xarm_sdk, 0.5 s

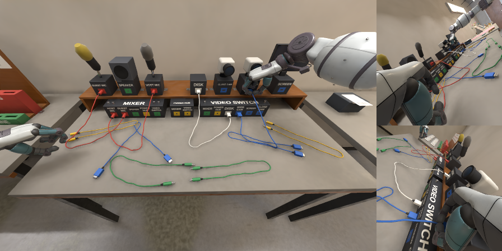R 838 -332 130, 12 1 -99, 19 98 3, 0, tips 26 45 134, 29 66 135, 9 55 87. L 547 511 69, 32 -39 -86, -53 68 -50, 9, tips 24 -37 133, 26 -79 136, 8 -54 93. Base. Head 0 45. Camera 242 1 481, 71 0 -70, 0 -100 0
right.set_servo_cartesian([837.7, -332.3, 129.5, 178.0, 6.6, 169.1])
right.set_gripper_position(0)
right.move_thumb(26.2, 45.4, 133.5)
right.move_index(28.8, 65.6, 135.2)
right.move_middle(8.5, 54.7, 87.3)
left.set_servo_cartesian([546.7, 511.1, 68.7, -149.7, 0.4, -141.5])
left.set_gripper_position(64)
left.move_thumb(23.8, -37.3, 133.5)
left.move_index(26.1, -79.3, 135.6)
left.move_middle(8.3, -53.9, 93.0)
base.move(0.0, 0.0, 0.0)
head.move(0.0, 45.0)

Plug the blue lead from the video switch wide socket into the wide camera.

right.set_servo_cartesian([837.8, -330.6, 129.5, 178.0, 6.4, 168.2])
right.move_thumb(24.9, 50.0, 131.9)
right.move_index(28.5, 63.3, 134.4)
right.move_middle(8.5, 54.7, 87.4)
left.set_servo_cartesian([550.1, 510.4, 66.9, -149.9, 0.3, -141.5])
left.move_thumb(23.8, -36.9, 133.7)
left.move_index(25.6, -79.3, 135.6)
left.move_middle(8.0, -54.0, 92.2)
base.move(0.4, -0.2, 0.0)
